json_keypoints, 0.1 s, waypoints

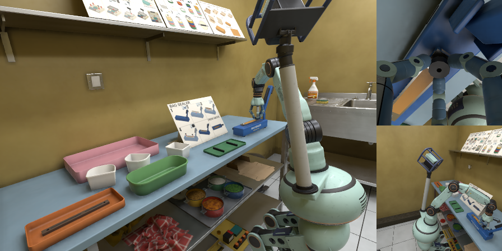R 377 -351 92, 0 0 -100, -100 -7 0, 26, tips 0 -21 146, 18 11 146, -19 10 146. Base. Camera -315 979 435, 71 -65 -25, -69 -73 -7
{"arm": {"points": [376.4, -351.3, 211.5, 399.9, -349.2, 91.6, 353.8, -352.6, 91.4], "thumb": [0.0, -20.7, 146.2], "index": [18.2, 10.6, 146.4], "middle": [-18.8, 10.5, 146.1]}, "base": [0.0, 0.0, 0.000]}

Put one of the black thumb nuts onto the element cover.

{"arm": {"points": [377.3, -351.6, 210.8, 402.9, -344.2, 90.9, 352.4, -357.9, 90.7], "thumb": [0.0, -24.8, 146.1], "index": [21.4, 11.8, 146.3], "middle": [-22.2, 12.1, 146.2]}, "base": [0.0, 0.2, -0.001]}
